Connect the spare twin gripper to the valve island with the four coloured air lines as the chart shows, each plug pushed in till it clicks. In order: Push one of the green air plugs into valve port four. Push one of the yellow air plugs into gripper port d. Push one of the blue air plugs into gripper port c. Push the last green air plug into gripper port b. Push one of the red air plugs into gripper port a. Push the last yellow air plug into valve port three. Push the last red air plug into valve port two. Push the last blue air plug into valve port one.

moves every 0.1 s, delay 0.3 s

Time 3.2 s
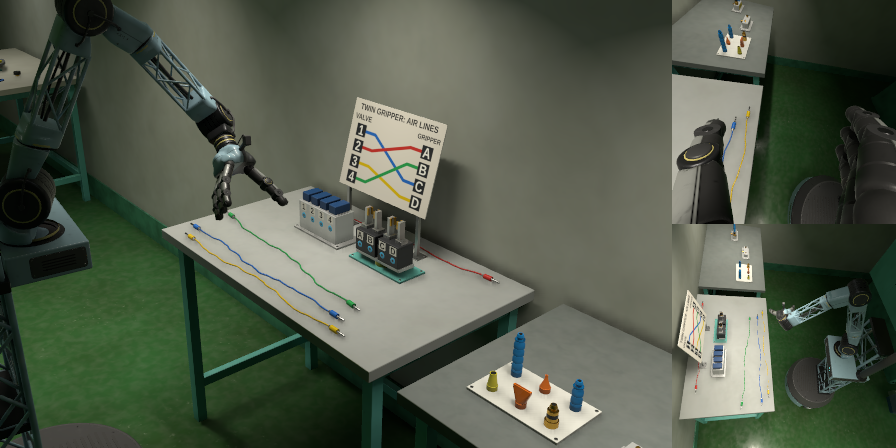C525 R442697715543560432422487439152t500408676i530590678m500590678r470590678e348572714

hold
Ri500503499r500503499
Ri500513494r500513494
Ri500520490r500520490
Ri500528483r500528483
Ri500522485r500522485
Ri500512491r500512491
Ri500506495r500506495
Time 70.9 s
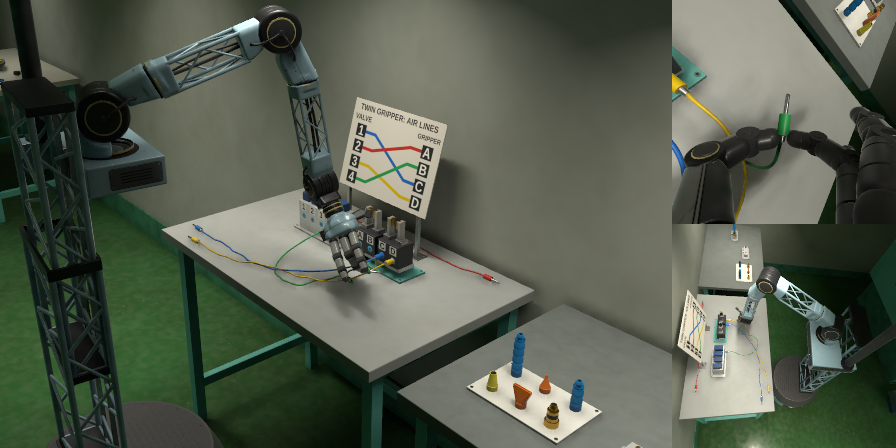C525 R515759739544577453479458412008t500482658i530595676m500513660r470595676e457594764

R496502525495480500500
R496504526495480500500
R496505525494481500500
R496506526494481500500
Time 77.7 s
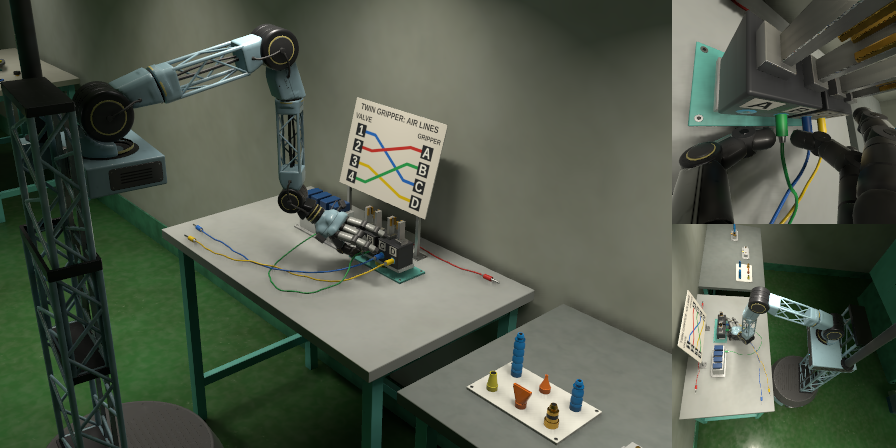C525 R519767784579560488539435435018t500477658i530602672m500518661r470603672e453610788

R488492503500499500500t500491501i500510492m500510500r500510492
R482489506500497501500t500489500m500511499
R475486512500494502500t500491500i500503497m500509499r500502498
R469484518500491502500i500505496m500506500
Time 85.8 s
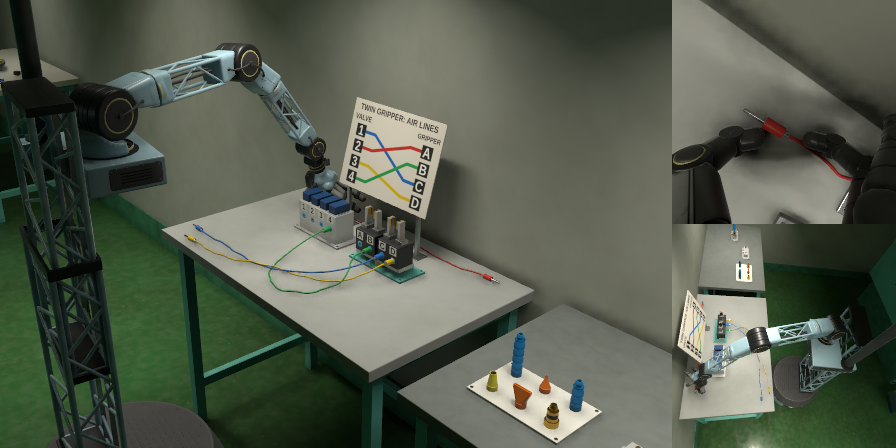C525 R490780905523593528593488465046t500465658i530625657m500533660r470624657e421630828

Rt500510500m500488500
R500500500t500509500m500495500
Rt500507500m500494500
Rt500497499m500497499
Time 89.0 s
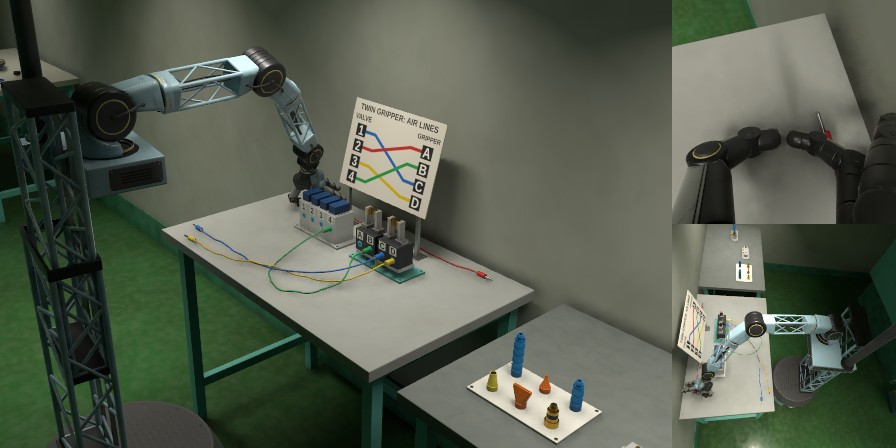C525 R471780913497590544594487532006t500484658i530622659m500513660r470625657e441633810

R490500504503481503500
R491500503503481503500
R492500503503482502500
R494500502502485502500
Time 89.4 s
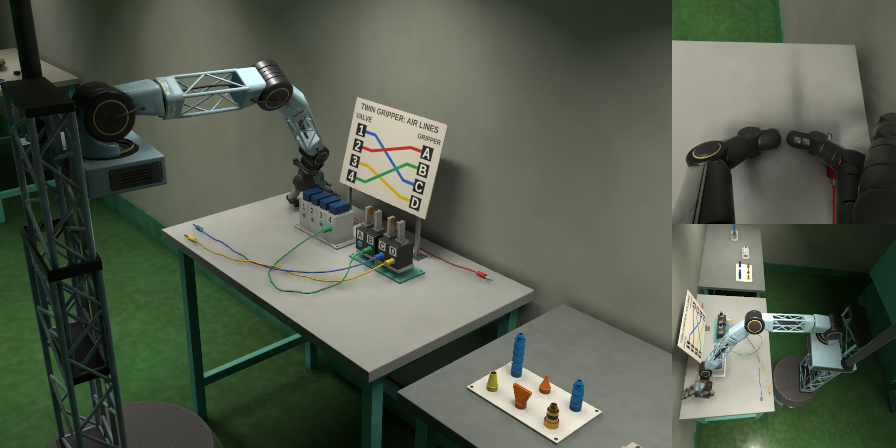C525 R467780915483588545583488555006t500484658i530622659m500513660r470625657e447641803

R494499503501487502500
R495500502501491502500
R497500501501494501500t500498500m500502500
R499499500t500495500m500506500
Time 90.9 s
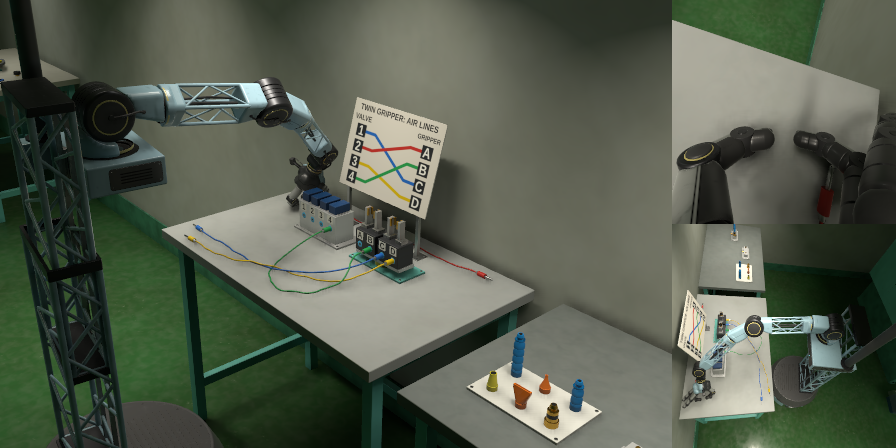C525 R462779916466585540562488577023t500476658i530622659m500522660r470625657e447654802

R502485498502507501500t500490501m500509500
R504482497502511500500
R505481496502515500500
R506483495503517501500t500498500
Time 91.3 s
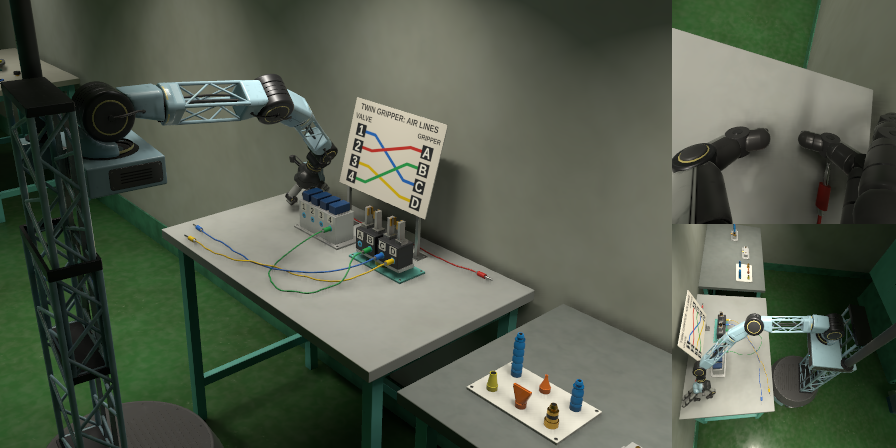C525 R462776916467585542565488575037t500469658i530622659m500529660r470625657e448651801

R507486494503518501500
R509490494503519501500
R509493495502520500500
R510497495501520500500
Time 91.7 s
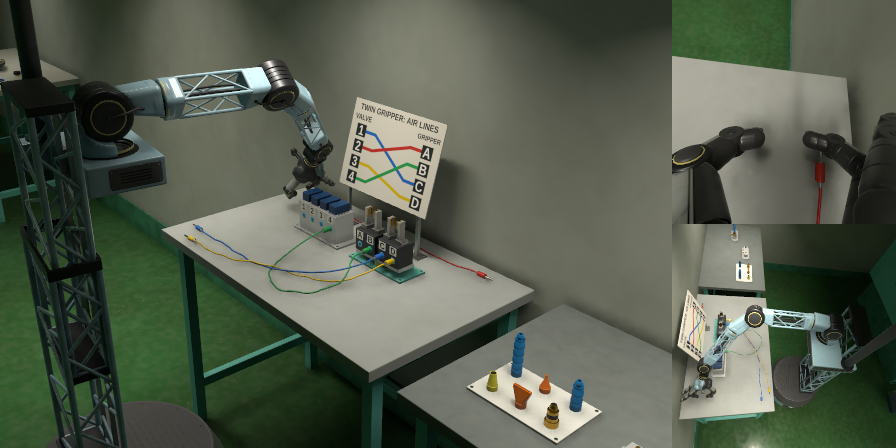C525 R465769915477583551579486559046t500464658i530622659m500533660r470625657e452639795

R511497496501520500500
R511499495500519500500
R511499495499519499500
R511501496498519499500
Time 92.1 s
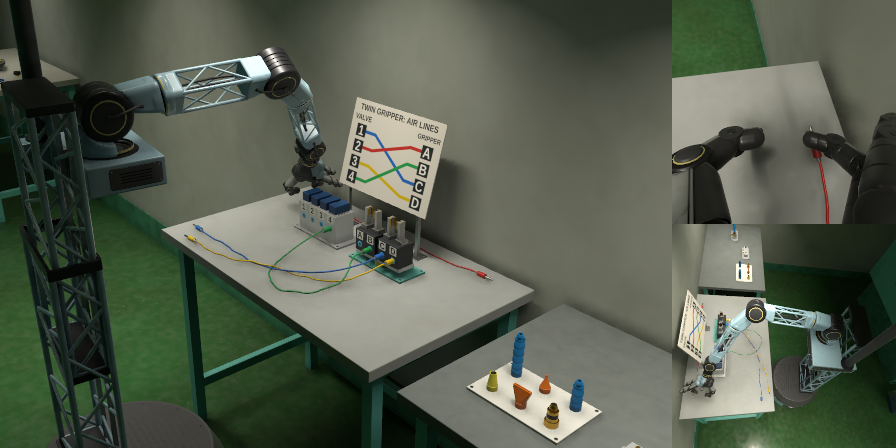C525 R469766913492581558593485534046t500464658i530622659m500533660r470625657e453630793

R512501497498520500500
R513503496496520500500
R515503497495519500500
R514504500493518500500
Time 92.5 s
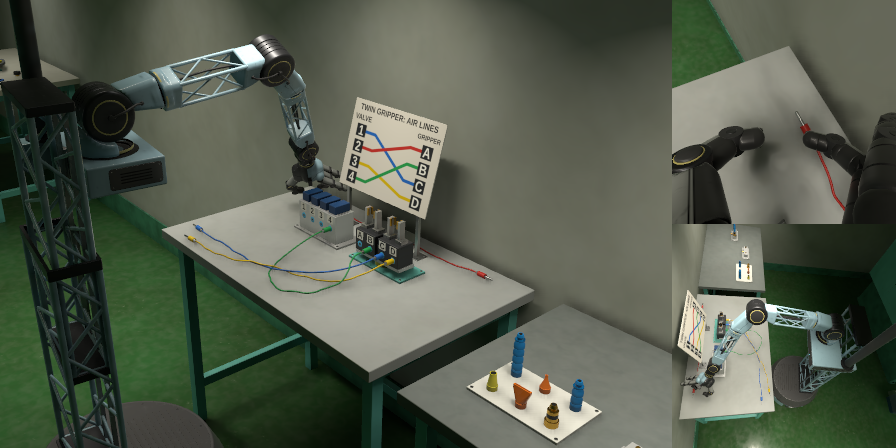C525 R474766911508581557599485507046t500464658i530622659m500533660r470625657e449622798

R516506501492518501500
R516508502491517502500
R517509503490516502500
R515508504491514502500e453522540
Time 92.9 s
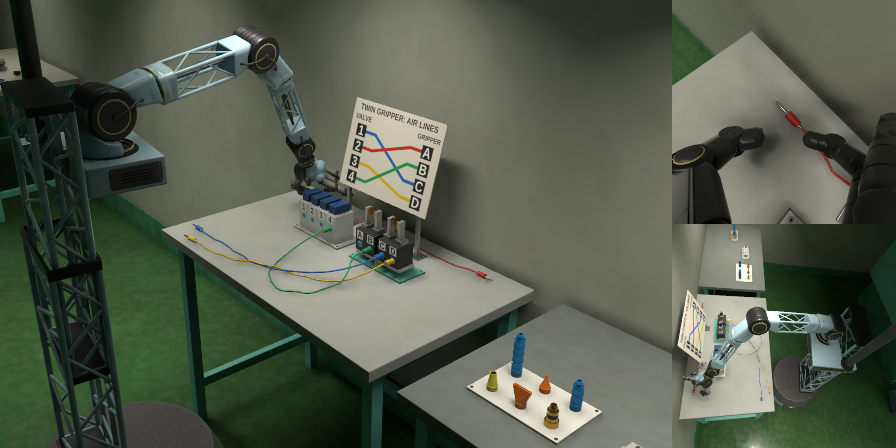C525 R480768910521585548597487481046t500464658i530622659m500533660r470625657e436617812

R512507505492512502500
R509507503493508502500
R506505503495505501500
hold
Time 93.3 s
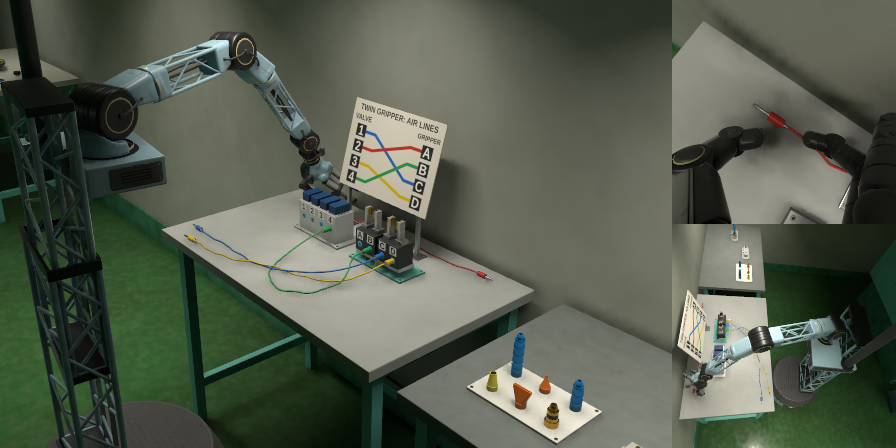C525 R487772910525591533592488462046t500464658i530622659m500533660r470625657e418622830

R500501500499501500500
hold
hold
hold
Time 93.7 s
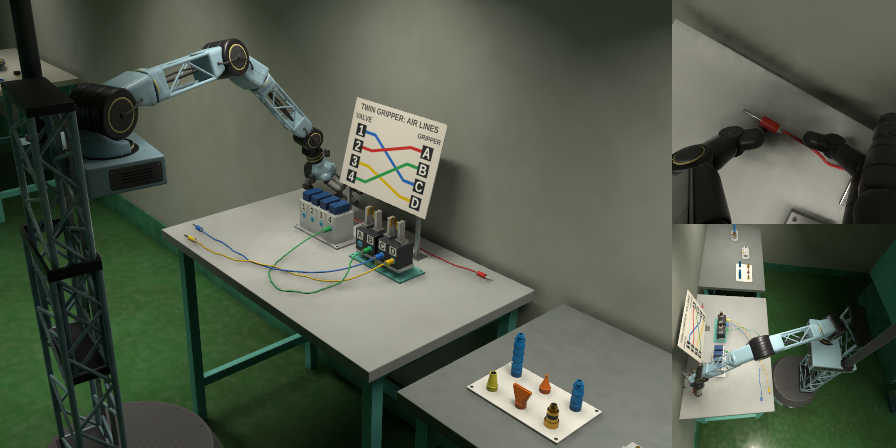C525 R489774911525593526589488457046t500464658i530622659m500533660r470625657e411629835

hold
hold
hold
hold
Re506498496
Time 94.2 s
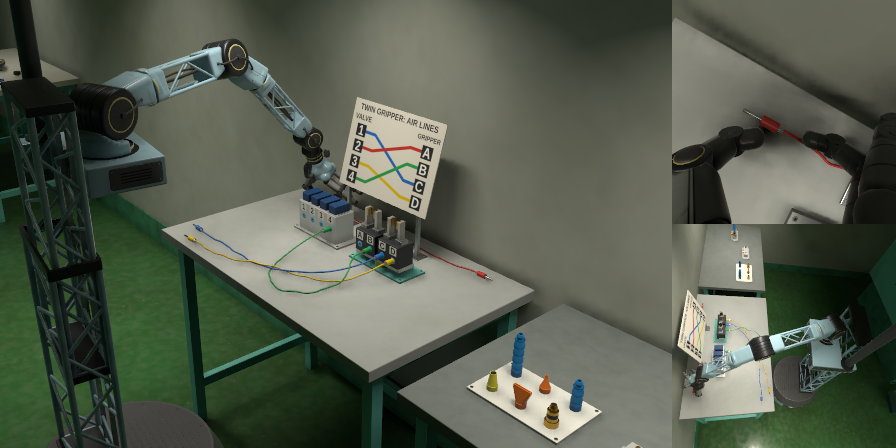C525 R489774911525593526589488457046t500464658i530622659m500533660r470625657e411629835

hold
Re510497493
Re511498493
Re511498493
Re510498493
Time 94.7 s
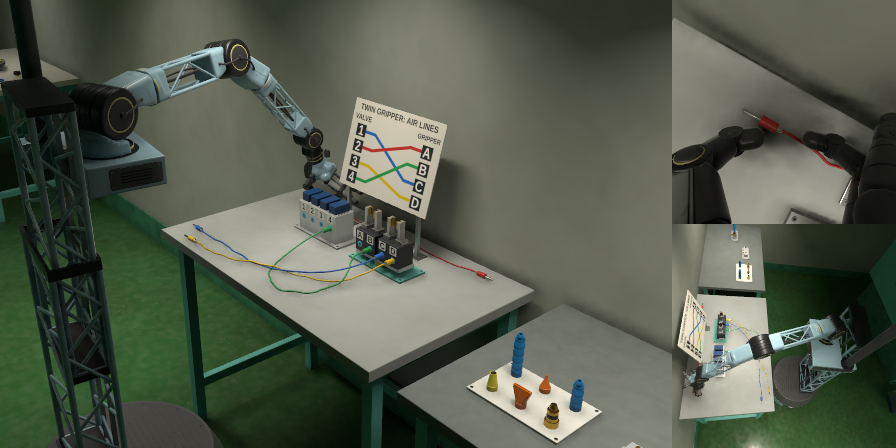C525 R489774911525593526589488457046t500464658i530622659m500533660r470625657e412629834

hold
hold
hold
R500500500501500500500
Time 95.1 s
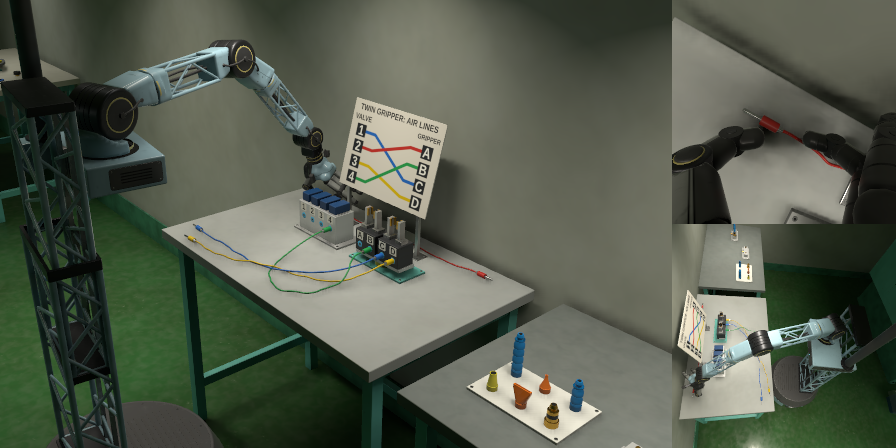C525 R489774911525593526589488457046t500464658i530622659m500533660r470625657e416628832

R500500500502499499500
R499501500504499498500
R499501500507499497500
R499502501509498496500
R499502501510498496500
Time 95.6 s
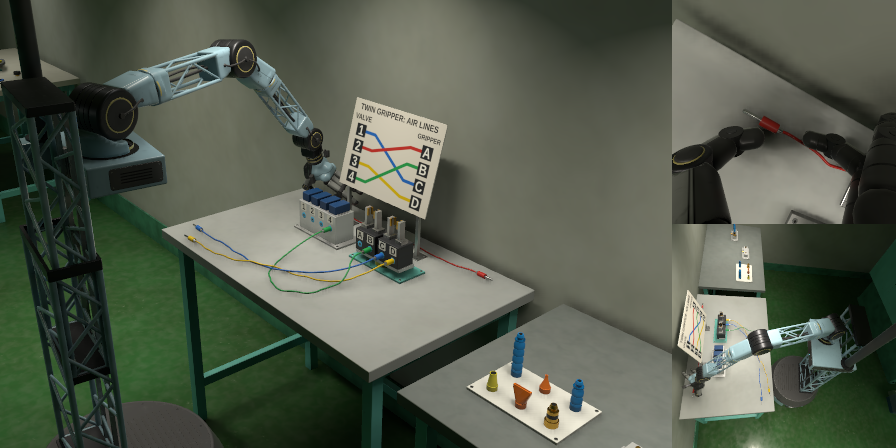C525 R489774911526592528590488457046t500464658i530622659m500533660r470625657e417628831

R499503500509498496500
R499503500509498496500
R499503500510498496500
R499503500510499496500
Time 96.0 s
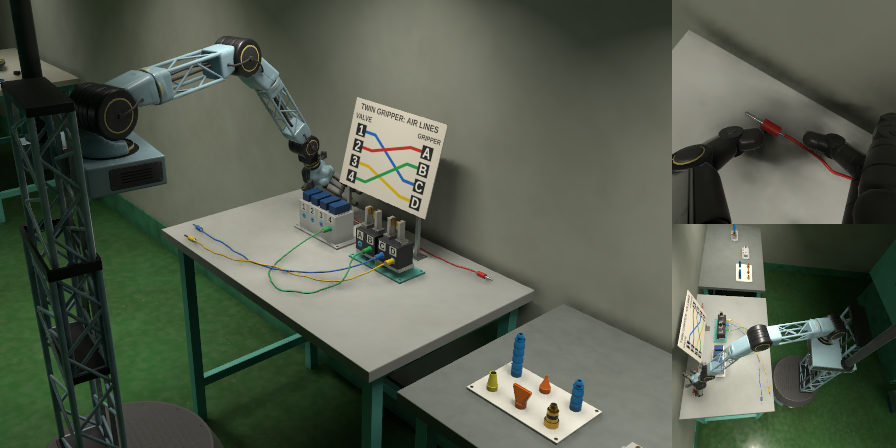C525 R489775912530587539590488458046t500464658i530622659m500533660r470625657e421625828

R499503501508499497500
R499504501505499498500
R500505500
R501505499
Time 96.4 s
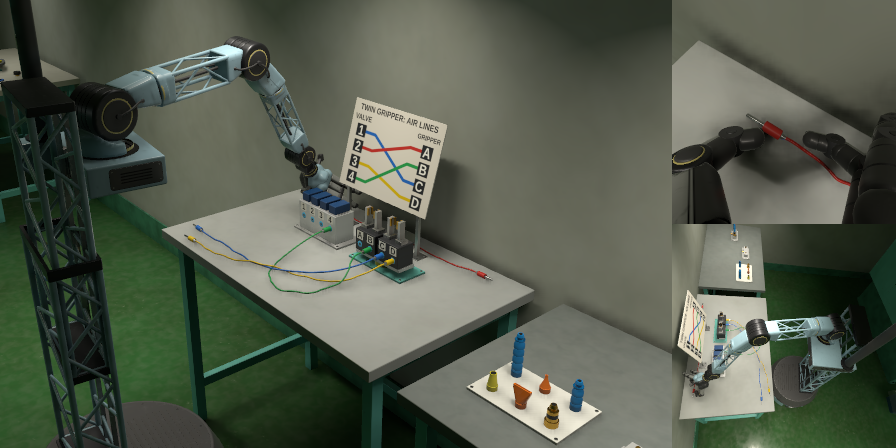C525 R489776912534579550590488458046t500464658i530622659m500533660r470625657e428626822

R500505500
R499506500
R499506500
R500505500
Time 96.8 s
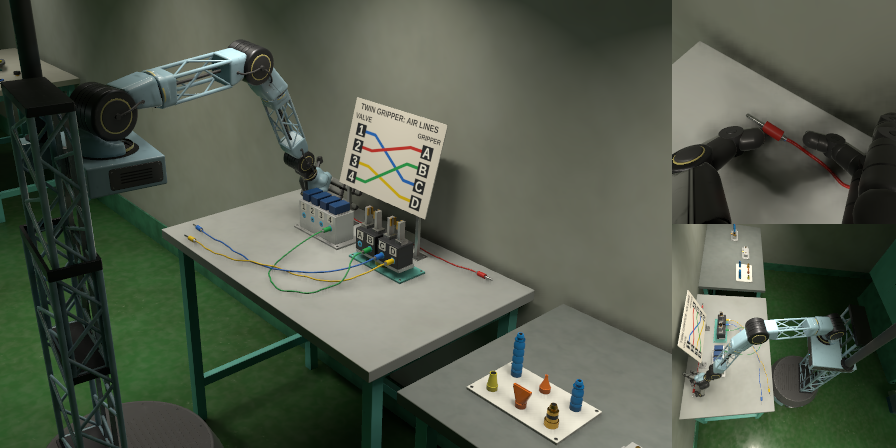C525 R489777913535577553590488458046t500464658i530622659m500533660r470625657e431628820

R500505500
R500500500
hold
R501499500
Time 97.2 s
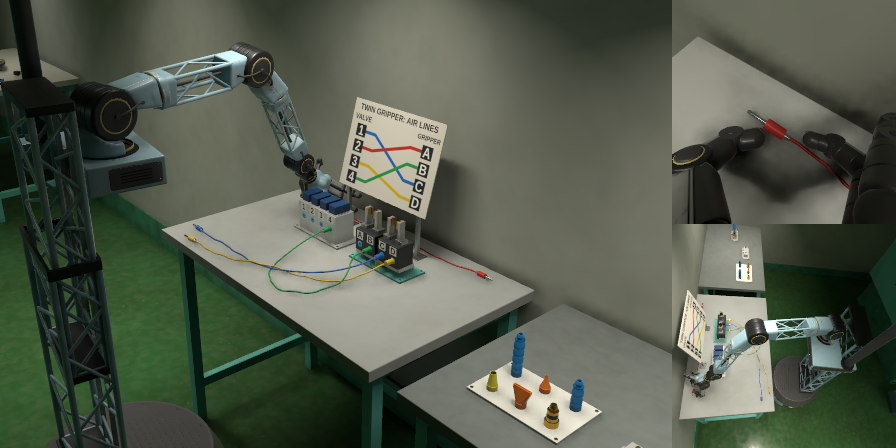C525 R488779913535577553590488458046t500464658i530622659m500533660r470625657e431630820

hold
hold
hold
hold
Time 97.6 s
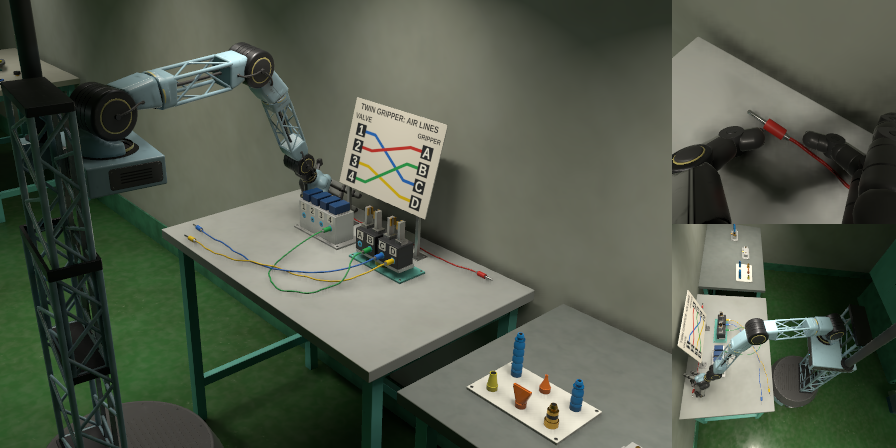C525 R488779913535577553590488458046t500464658i530622659m500533660r470625657e432630820

Ri500502498m500498500
Rt500504500m500495500
Rt500507500m500491500
Rt500510500i500503497m500489500
Rt500511500m500489500
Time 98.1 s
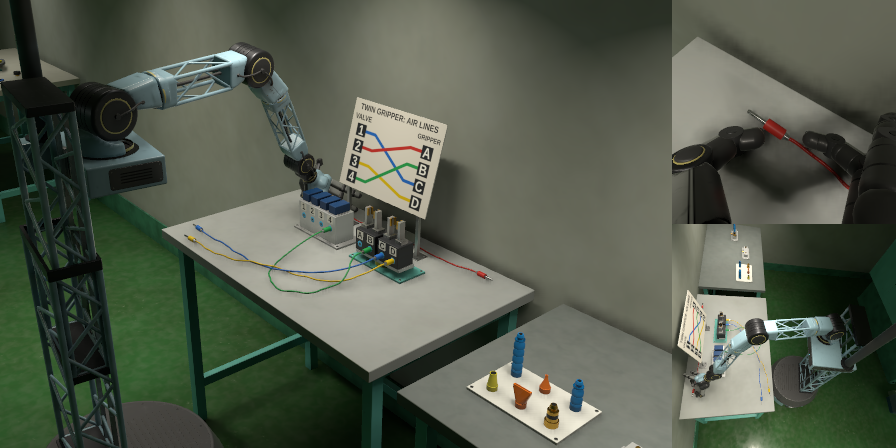C525 R489779913535577553590488458045t500464658i530622660m500533660r470625657e431630820

Rt500511500m500489500
Rt500509500m500495500
Rt500508500m500495500
Rt500497499m500497499
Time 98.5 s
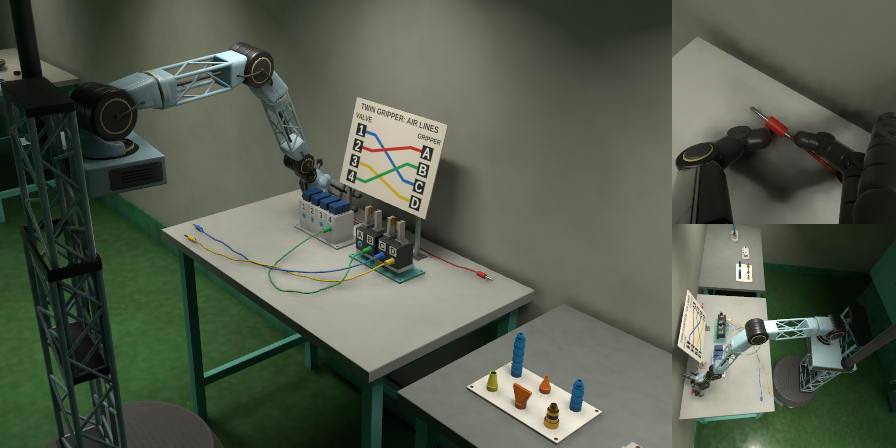C525 R489779913535577553590488458023t500474658i530621660m500521660r470625657e431630820

Rt500498498i500502498m500493497r500497503
Rt500499498i500499501m500492497r500495505
Ri500498502r500494505
Rt500502499i500498502r500495504
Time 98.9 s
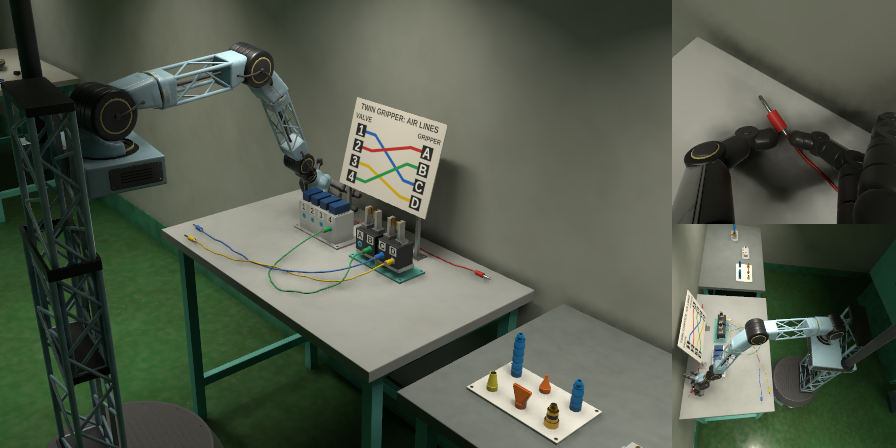C525 R489779913535577553590488458013t500480658i530621660m500515660r470625657e431630820

Rt500503499m500497499r500498502
Rt500503500i500498501
Rm500497500
Rt500502500
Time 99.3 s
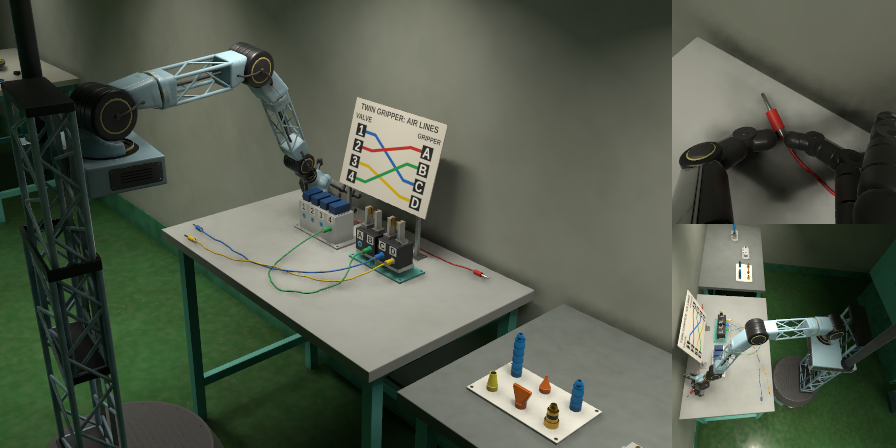C525 R489779913535577553590488458007t500479657i530618663m500510658r470617664e431630820

Rt500504501i500508493m500506502r500506495
Rt500504502i500510492r500507493
Rm500508502
Rm500505502r500504497
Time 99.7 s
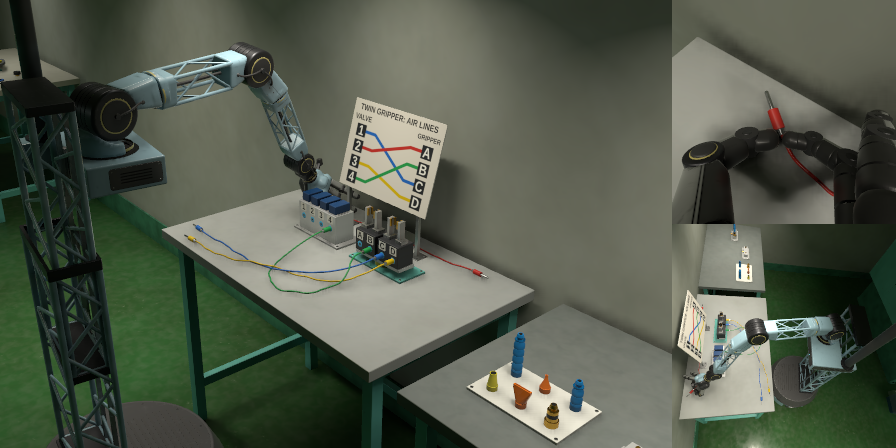C525 R489779913535577553590488458003t500482657i530612668m500508658r470617663e431630820

Rm500502501r500503497
Rt500499500i500505496m500499500r500505496
Ri500505496m500498499r500502498
Ri500505496m500498499
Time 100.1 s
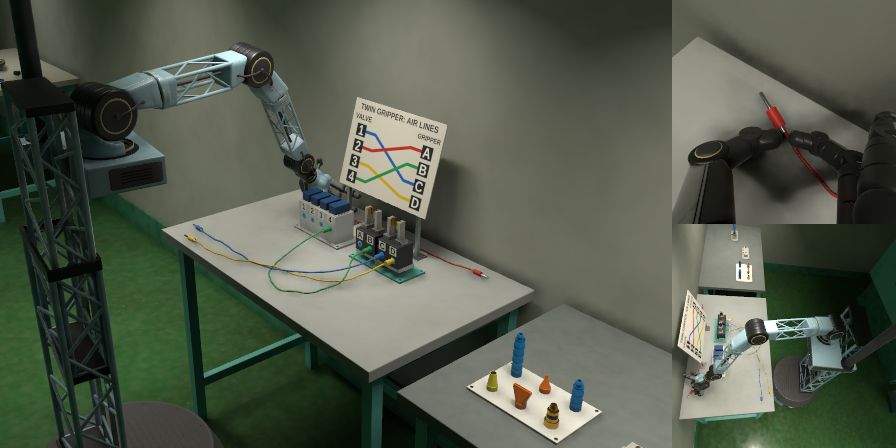C525 R488779913535577553590488458007t500486658i530619662m500516661r470622659e431630820

R497499499500498500500i500503497
R494500498500496500500
R490500497500493500500
R486501496499490501500m500499500
